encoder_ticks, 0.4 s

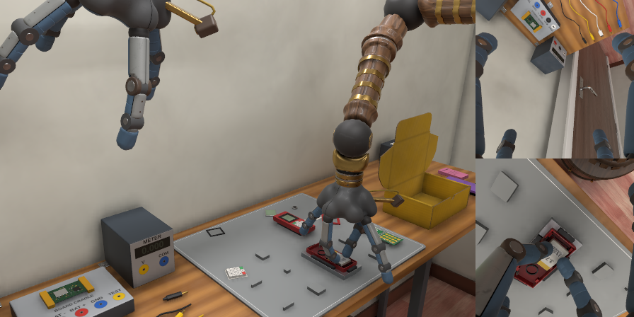R joints 29 92 -131 119 69 -54 28, 500 -107 49, 0 0 -100, 37 93 0, 15, tips 0 -17 179, 127 0 171, 0 18 179, -127 0 172. L joints -43 106 81 117 -82 -76 -87, 705 409 502, 48 14 -87, -87 19 -45, 195, tips 0 110 179, 110 0 179, 0 -110 179, -110 0 179. Torso joints 470. Camera 229 787 606, 50 -80 -34, -85 -53 1
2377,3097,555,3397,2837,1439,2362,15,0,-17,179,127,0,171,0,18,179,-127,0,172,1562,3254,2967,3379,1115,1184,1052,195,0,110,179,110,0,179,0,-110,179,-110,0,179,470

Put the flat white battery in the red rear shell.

2377,3095,554,3395,2833,1439,2362,0,0,-12,177,127,0,172,0,12,176,-127,0,172,1562,3254,2968,3378,1115,1184,1053,195,0,110,179,110,0,179,0,-110,179,-110,0,179,470
